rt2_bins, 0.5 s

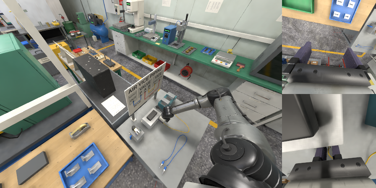R 332 -459 903, 15 0 -99, 0 -100 0, 18. L 404 331 1397, 0 0 -100, 0 -100 0, 94. Base. Camera 213 -56 1717, 44 -47 -77, -73 -69 0

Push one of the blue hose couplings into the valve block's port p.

0 125 129 130 128 128 128 170 128 128 128 128 128 128 0 128 128 128
